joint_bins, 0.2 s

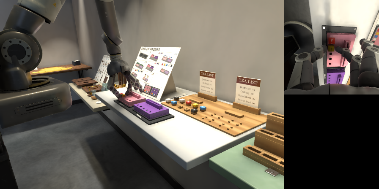R joints 15 32 40 123 -53 39 57, 501 145 50, 9 -1 -100, 98 -19 9, 25, tips 0 -26 176, 30 95 177, 0 22 178, -30 95 176. Torso joints 782. Base. Camera -45 -681 327, 61 74 -29, 76 -65 -7

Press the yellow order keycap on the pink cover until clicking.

128 128 128 128 128 128 128 44 128 128 128 128 140 122 128 128 128 128 140 121 128 128 128 128
